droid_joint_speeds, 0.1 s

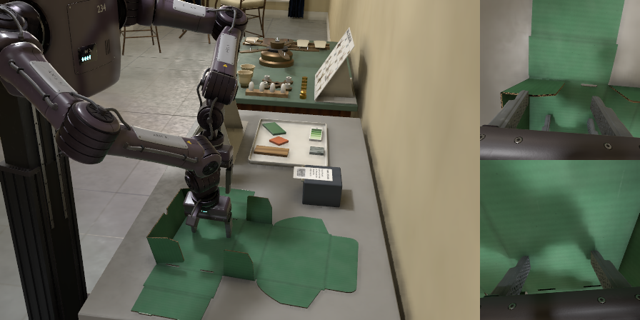R joints 63 19 -103 79 -48 -7 46, 425 28 797, -5 34 -94, -99 -14 0, 84. L joints 77 34 -107 106 -70 -16 79, 384 116 875, -1 0 -100, 99 14 -1, 86. Torso joints 820. Base. Camera 885 -994 1546, -32 84 -44, 93 36 2

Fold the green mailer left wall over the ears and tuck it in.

[0.00, -0.01, 0.00, -0.02, 0.00, 0.01, -0.01, 0.22, 0.12, 0.05, 0.19, 0.16, -0.25, 0.08, 0.76, 0.22, 0.001, 0.000, 0.000, 0.00]
